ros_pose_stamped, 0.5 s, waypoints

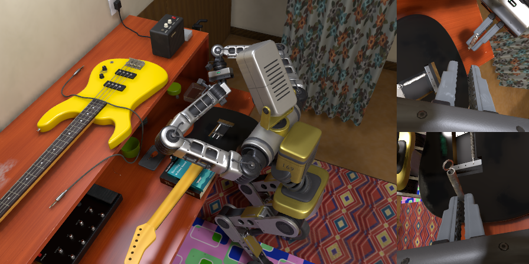R 379 -191 149, -51 53 -67, 86 31 -41, 7. L 343 -77 241, 33 -63 -71, -44 -76 47, 16. Base. Camera -303 1009 1368, 39 -56 -73, -84 -55 -3
right_pose: {position: {x: 0.3795, y: -0.1912, z: 0.1485}, orientation: {x: -0.585, y: -0.703, z: -0.045, w: 0.402}}
right_gripper: {position: 0.0066}
left_pose: {position: {x: 0.3426, y: -0.0773, z: 0.2413}, orientation: {x: 0.909, y: -0.165, z: 0.234, w: 0.303}}
left_gripper: {position: 0.0160}
base: {forward: 0.0000, left: 0.0000, turn_left: 0.000}

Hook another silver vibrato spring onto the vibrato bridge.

right_pose: {position: {x: 0.3618, y: -0.1329, z: 0.2017}, orientation: {x: -0.464, y: -0.572, z: -0.192, w: 0.648}}
right_gripper: {position: 0.0000}
left_pose: {position: {x: 0.3462, y: -0.0807, z: 0.2684}, orientation: {x: 0.830, y: -0.331, z: 0.292, w: 0.339}}
base: {forward: -0.0001, left: 0.0000, turn_left: 0.000}
